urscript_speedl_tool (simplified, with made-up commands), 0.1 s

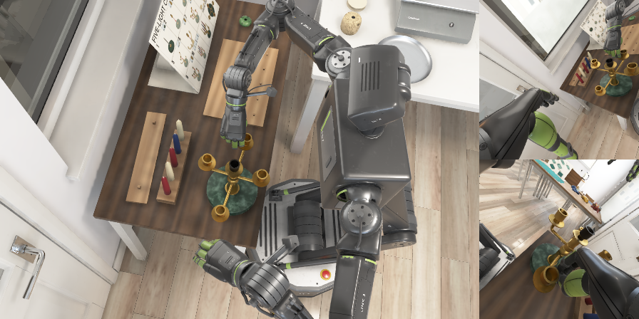R 59 1301 642, 2 100 -1, -8 -1 -100, 0, tips 16 56 117, 24 53 125, 5 47 122, -10 43 56, -22 41 51. L 23 1049 208, 0 100 0, 76 0 -65, 96, tips 15 12 123, 21 -106 124, 4 -106 125, -13 -107 122, -28 -104 102. Base. Camera 1448, 4 91 41, 100 -5 0

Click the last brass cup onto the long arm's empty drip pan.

right: speedl(in_tool([-0.014, 0.002, -0.072, 0.00, 0.00, 0.00]), a=5)
right: rq_move(244)
right: set_thumb([-0.022, -0.252, 0.081])
right: set_index([0.022, 0.182, 0.041])
right: set_middle([0.008, 0.160, 0.040])
right: set_ring([0.000, -0.010, 0.036])
right: set_little([0.000, -0.005, 0.021])
left: speedl(in_tool([0.003, -0.002, -0.001, 0.00, 0.00, 0.00]), a=5)
left: rq_move(0)
left: set_thumb([0.000, 0.000, 0.000])
left: set_index([0.000, 0.000, 0.000])
left: set_middle([0.000, 0.000, 0.000])
left: set_ring([0.000, 0.000, 0.000])
left: set_little([0.000, 0.000, 0.000])
set_base([0.000, 0.000, 0.00])
